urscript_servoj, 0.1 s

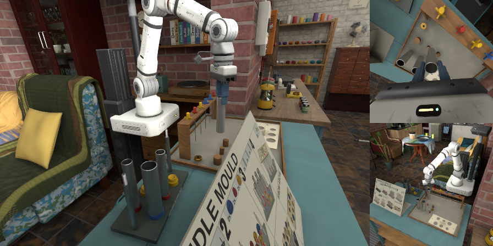R joints 23 18 99 1 63 117, 528 -201 230, 0 1 -100, -63 78 0, 31. Torso joints 502. Base. Camera 667 -841 416, -38 84 -39, 92 40 -5
servoj([0.4083, 0.3219, 1.7236, 0.0093, 1.0944, 2.0499])
rq_move(182)
set_torso([0.502])
set_base([0.000, 0.000, 0.0000])

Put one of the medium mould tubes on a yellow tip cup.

servoj([0.5110, 0.3373, 1.6545, 0.0040, 1.1495, 1.9500])
rq_move(252)
set_base([0.000, 0.000, 0.0003])
